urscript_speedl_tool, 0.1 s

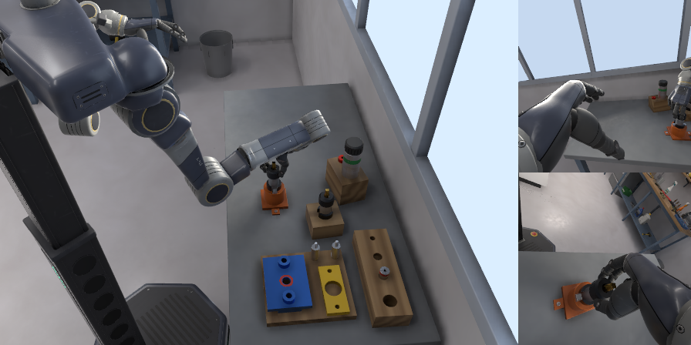R 14 954 961, 0 100 0, -80 0 59, 32, tips 14 24 124, 25 71 125, 4 71 125, -10 41 61, -21 40 55. L -294 704 1223, 57 76 -30, -80 43 -43, 96, tips 15 12 123, 21 -106 124, 4 -106 125, -13 -107 122, -28 -104 102. Base. Camera 1085, -2 71 71, 100 3 0

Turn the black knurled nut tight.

speedl(in_tool([0.000, 0.001, 0.004, 0.01, 0.00, 2.03]), a=5) # right
rq_move(210) # right
set_thumb([-0.005, -0.025, 0.016]) # right
set_index([0.003, 0.020, 0.011]) # right
set_middle([0.005, 0.024, 0.007]) # right
set_ring([0.000, 0.005, -0.015]) # right
set_little([-0.001, 0.004, -0.013]) # right
speedl(in_tool([0.000, 0.000, 0.000, 0.00, 0.00, 0.00]), a=5) # left
rq_move(0) # left
set_thumb([0.000, 0.000, 0.000]) # left
set_index([0.000, 0.000, 0.000]) # left
set_middle([0.000, 0.000, 0.000]) # left
set_ring([0.000, 0.000, 0.000]) # left
set_little([0.000, 0.000, 0.000]) # left
set_base([0.000, 0.000, 0.00])
